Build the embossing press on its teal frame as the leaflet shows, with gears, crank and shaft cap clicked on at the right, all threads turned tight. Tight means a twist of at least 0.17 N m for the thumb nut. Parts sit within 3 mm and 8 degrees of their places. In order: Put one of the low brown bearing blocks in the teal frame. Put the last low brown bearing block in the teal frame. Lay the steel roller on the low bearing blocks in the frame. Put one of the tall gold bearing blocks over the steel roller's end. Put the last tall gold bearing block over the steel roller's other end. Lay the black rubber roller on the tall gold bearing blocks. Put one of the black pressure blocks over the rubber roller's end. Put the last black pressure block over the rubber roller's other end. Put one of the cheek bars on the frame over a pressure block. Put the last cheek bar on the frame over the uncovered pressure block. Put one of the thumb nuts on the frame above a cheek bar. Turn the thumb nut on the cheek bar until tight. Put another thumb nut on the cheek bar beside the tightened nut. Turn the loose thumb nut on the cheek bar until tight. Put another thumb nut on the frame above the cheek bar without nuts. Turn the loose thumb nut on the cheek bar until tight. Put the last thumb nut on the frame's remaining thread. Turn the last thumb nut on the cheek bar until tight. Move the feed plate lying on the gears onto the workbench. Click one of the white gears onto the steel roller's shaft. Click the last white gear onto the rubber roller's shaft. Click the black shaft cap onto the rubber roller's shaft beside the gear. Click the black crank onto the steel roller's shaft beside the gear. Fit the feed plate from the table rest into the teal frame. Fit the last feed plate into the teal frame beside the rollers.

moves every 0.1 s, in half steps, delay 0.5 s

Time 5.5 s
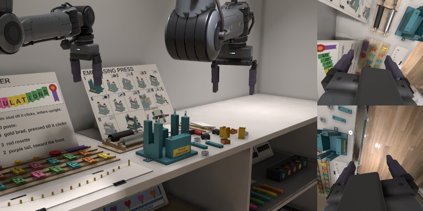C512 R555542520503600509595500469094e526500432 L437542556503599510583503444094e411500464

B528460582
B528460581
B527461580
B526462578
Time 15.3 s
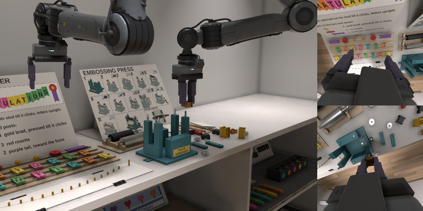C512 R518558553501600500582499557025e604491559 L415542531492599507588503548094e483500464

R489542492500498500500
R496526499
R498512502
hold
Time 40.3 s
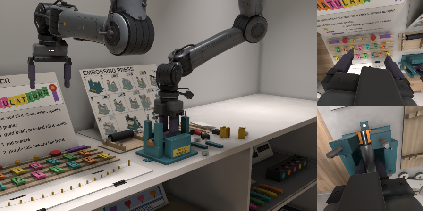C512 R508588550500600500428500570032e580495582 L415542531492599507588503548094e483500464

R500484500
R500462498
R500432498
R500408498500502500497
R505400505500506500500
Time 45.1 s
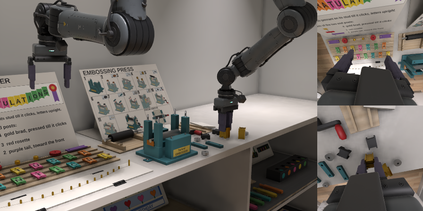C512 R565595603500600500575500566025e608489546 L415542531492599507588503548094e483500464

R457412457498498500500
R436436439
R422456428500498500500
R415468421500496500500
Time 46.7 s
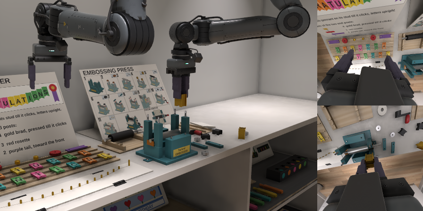C512 R516554557500600501572500569025e604491543 L415542531492599507588503548094e483500464

R484554487
R496544497
R500524500
hold
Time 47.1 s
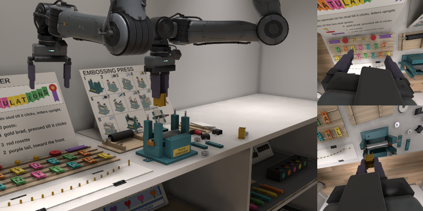C512 R498553539500600501571500571025e584498550 L415542531492599507588503548094e483500464

R502502500
hold
hold
hold
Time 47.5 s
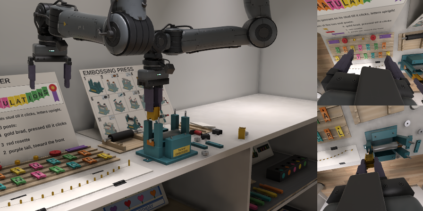C512 R495562537500600500571500571025e581499556 L415542531492599507588503548094e483500464

R500502502500498500500
R498506502
R498508500
R500508500502500500500
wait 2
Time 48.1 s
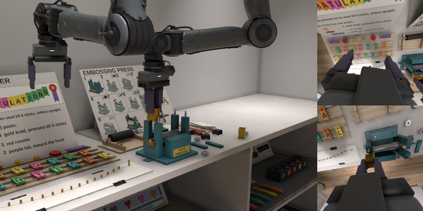C512 R496563537500600500571500571025e581499557 L415542531492599507588503548094e483500464

hold
R498510500
R498522500
R500534500
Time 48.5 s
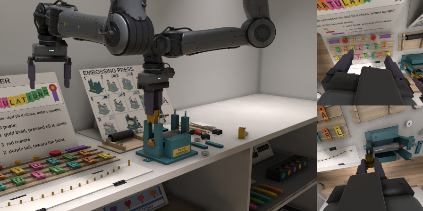C512 R495565538500600501570500571025e580499559 L415542531492599507588503548094e483500464

R502540498
R500542500
R500540500498500500500
R500528500
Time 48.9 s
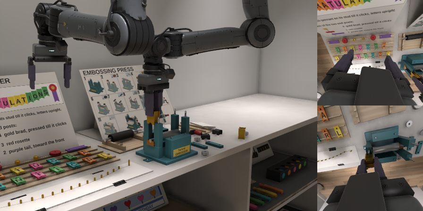C512 R495566538500600501570499571025e579499561 L415542531492599507588503548094e483500464

R500516500
hold
hold
hold
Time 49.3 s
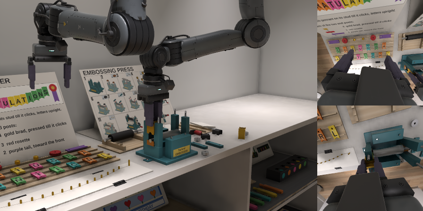C512 R495576538500600501570499571025e576499566 L415542531492599507588503548094e483500464

R500502500500500500510
R500502500500500500508
hold
hold
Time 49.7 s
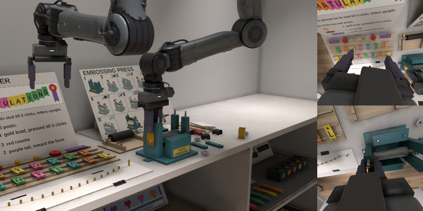C512 R495579538500600500570500571025e575499567 L415542531492599507588503548094e483500464

hold
hold
hold
hold
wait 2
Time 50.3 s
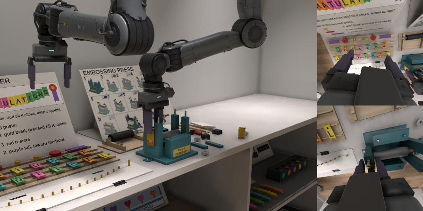C512 R495579538500600500570500571033e575499567 L415542531492599507588503548094e483500464

R500482500
R502458500500500500506
R506430503500502500500
R516412511500506500500
R541426530500516498500
R568454550500524498500
R586486563502530500500
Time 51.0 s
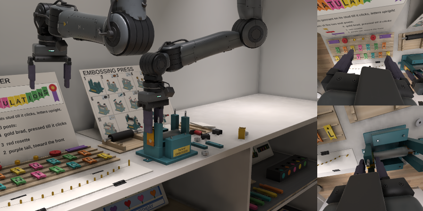C512 R495576538500600500570500571033e577499565 L415542531492599507588503548094e483500464

R593508569502534500500
R596516571500536498500
R597518569500536500500
R597518569500536500500e566456472
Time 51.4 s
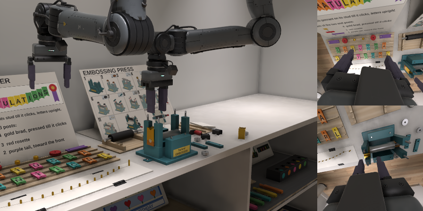C512 R502560542500600500576500565039e591496554 L415542531493599507588503548094e483500464

R594516573502536500500e549460456
R592516573502534500500e534466437
R597516569500534500500e514476429
R596516571500536500500
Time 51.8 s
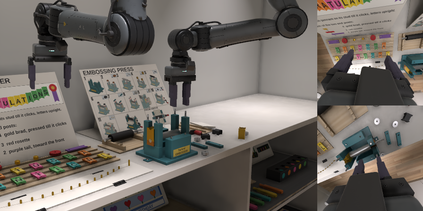C512 R523561557500600500590500543039e611487551 L415542531493599507588503548094e483500464

R596516571500536498500
R596518571500534498500e484504477
R594518571500534498500e492506500
R591526568500534498500
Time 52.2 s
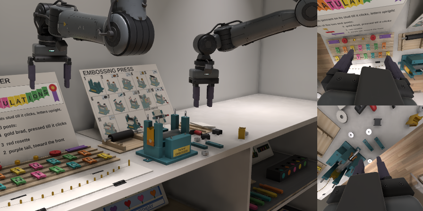C512 R544565573500600500598500517039e618480537 L415542531493599507588503548094e483500464

R580540560500530500500
R557558542500520500500
R530568524502512498500
R511552508
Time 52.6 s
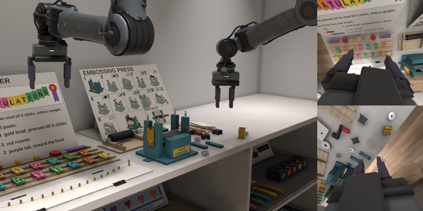C512 R563568587500600500600500493039e616480531 L415542531492599507588503548094e483500464

R504528501
R500510500
R498504500
hold
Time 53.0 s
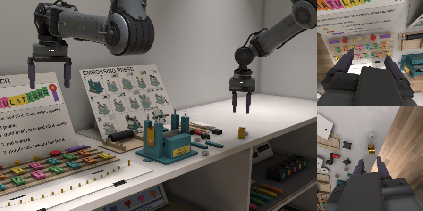C512 R581580600500600499596500471039e615482536 L415542531493599507588503548094e483500464

hold
hold
R500510498
R498522498
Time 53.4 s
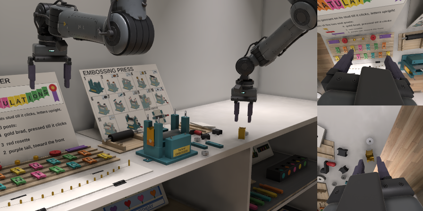C512 R582585601500600500595500470039e615483537 L415542531492599507588503548094e483500464

R498532498
R498538500
R500532500
R498520500
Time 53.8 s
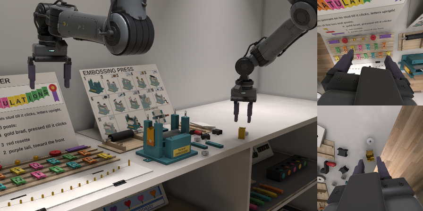C512 R582586601500600500595500470039e615483538 L415542531492599507588503548094e483500464

R500510500
hold
hold
R500500500500500502461
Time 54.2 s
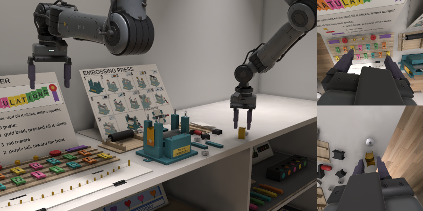C512 R581594601500600500595500470039e613484540 L415542531492599507588503548094e483500464

hold
hold
hold
hold
hold
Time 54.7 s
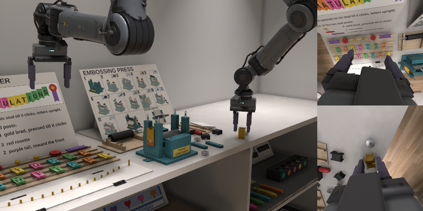C512 R581595601500600500595500470039e613485541 L415542531492599507588503548094e483500464

hold
hold
R496486497500498500500
R489472492500494500500
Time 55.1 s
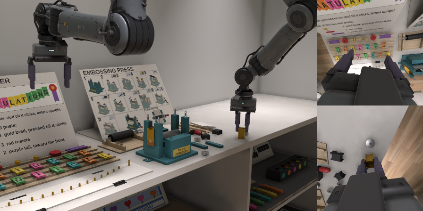C512 R581595601500600500595500470025e613485541 L415542531492599507588503548094e483500464

R469464480500484498500
R445458467500474500500e514488490
R425452455498464500500
R418446448498458500500
R415446445500458500500
R414446447500458502500
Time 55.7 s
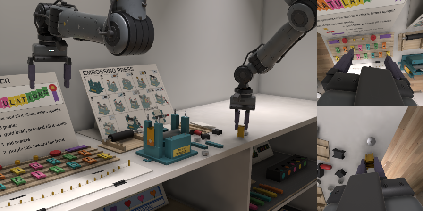C512 R580592600500600500596500472025e614484539 L415542531492599507588503548094e483500464

R414446447500458502500
R414446447500458500500
R414446447500456500500
R414446447498456502500
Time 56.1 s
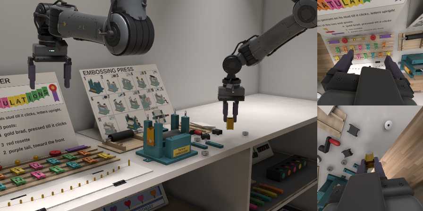C512 R563580589500600500600500502025e617481537 L415542531492599507588503548094e483500464

R414446447498458500500
R414448447500460500500
R427462455500464500500
R442484462500472500500
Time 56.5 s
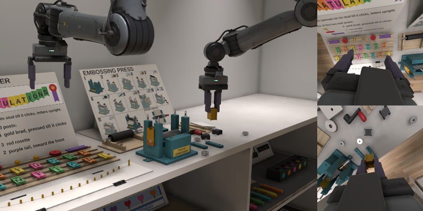C512 R544568577500600500594500534025e616483540 L415542531492599507588503548094e483500464

R462514474500482502500
R483536491498492502500
R496534499498498500500
R500520498
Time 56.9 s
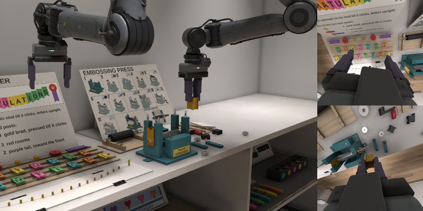C512 R525556565500600500578500562025e604489538 L415542531492599507588503548094e483500464

R502508500
hold
R500500500
hold
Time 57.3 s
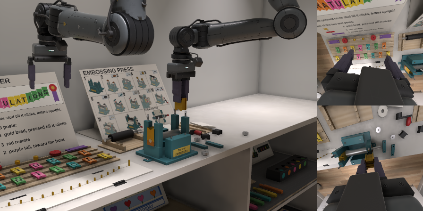C512 R518559561500600500570500571025e602492546 L415542531492599507588503548094e483500464

hold
R500504500
R500508502
R500508502
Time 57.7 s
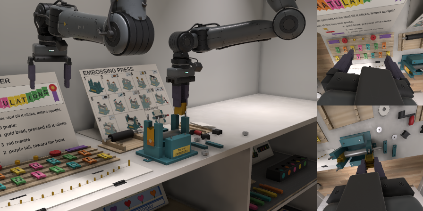C512 R518562561500600499570501571025e602492549 L415542531492599507588503548094e483500464

R500506500
R500504500
hold
hold
R500510498e500502533
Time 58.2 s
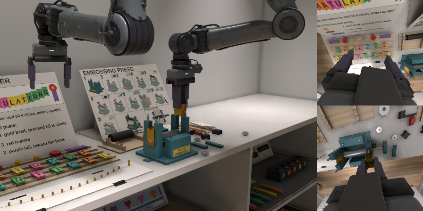C512 R518564561500600499570500571025e602492551 L415542531492599507588503548094e483500464

R500522498e498502551
R500534500500498500500e498498551
R500542498e497498546
R500542500
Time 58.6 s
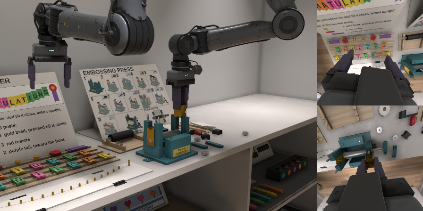C512 R518564561500600499570501571025e602492552 L415542531492599507588503548094e483500464

R500538500
R500528500
R500516500
R500506500
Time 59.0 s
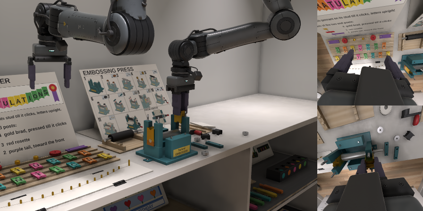C512 R518572561500600500570500571025e601492564 L415542531492599507588503548094e483500464

hold
hold
hold
R500500500500500500510
